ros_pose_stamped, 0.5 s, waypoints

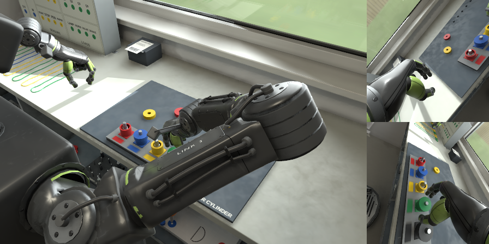R 404 -79 75, -1 -1 -100, 45 89 -1, 59, tips 15 10 124, 24 84 125, 6 84 125, -10 40 66, -21 39 59. L 408 321 158, -1 0 -100, -94 34 1, 31, tips 15 -24 124, 24 -70 125, 6 -70 125, -10 -40 66, -21 -39 60. Base. Camera -62 -485 709, 59 48 -65, 61 -79 -2
right_pose: {position: {x: 0.4037, y: -0.0786, z: 0.0746}, orientation: {x: -0.229, y: -0.973, z: 0.005, w: 0.005}}
right_gripper: {position: 0.0589}
right_thumb: {thumb_x: 0.0151, thumb_y: 0.0097, thumb_z: 0.1242}
right_index: {index_x: 0.0237, index_y: 0.0835, index_z: 0.1253}
right_middle: {middle_x: 0.0061, middle_y: 0.0836, middle_z: 0.1254}
right_ring: {ring_x: -0.0098, ring_y: 0.0404, ring_z: 0.0661}
right_little: {little_x: -0.0210, little_y: 0.0394, little_z: 0.0595}
left_pose: {position: {x: 0.4079, y: 0.3211, z: 0.1580}, orientation: {x: 0.574, y: -0.819, z: -0.003, w: 0.007}}
left_gripper: {position: 0.0306}
left_thumb: {thumb_x: 0.0147, thumb_y: -0.0242, thumb_z: 0.1244}
left_index: {index_x: 0.0241, index_y: -0.0698, index_z: 0.1255}
left_middle: {middle_x: 0.0064, middle_y: -0.0698, middle_z: 0.1248}
left_ring: {ring_x: -0.0097, ring_y: -0.0403, ring_z: 0.0659}
left_little: {little_x: -0.0213, little_y: -0.0386, little_z: 0.0598}
base: {forward: 0.0000, left: 0.0000, turn_left: 0.000}

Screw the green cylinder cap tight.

right_pose: {position: {x: 0.4039, y: -0.0795, z: 0.0738}, orientation: {x: 0.025, y: -1.000, z: 0.003, w: 0.008}}
right_gripper: {position: 0.0590}
right_thumb: {thumb_x: 0.0151, thumb_y: 0.0098, thumb_z: 0.1242}
right_index: {index_x: 0.0232, index_y: 0.0834, index_z: 0.1254}
right_middle: {middle_x: 0.0061, middle_y: 0.0838, middle_z: 0.1253}
right_ring: {ring_x: -0.0098, ring_y: 0.0404, ring_z: 0.0657}
right_little: {little_x: -0.0207, little_y: 0.0394, little_z: 0.0594}
left_pose: {position: {x: 0.4082, y: 0.3198, z: 0.1585}, orientation: {x: 0.574, y: -0.819, z: -0.004, w: 0.006}}
left_thumb: {thumb_x: 0.0147, thumb_y: -0.0238, thumb_z: 0.1243}
left_middle: {middle_x: 0.0063, middle_y: -0.0697, middle_z: 0.1247}
left_little: {little_x: -0.0210, little_y: -0.0391, little_z: 0.0594}
base: {forward: 0.0001, left: -0.0001, turn_left: 0.000}
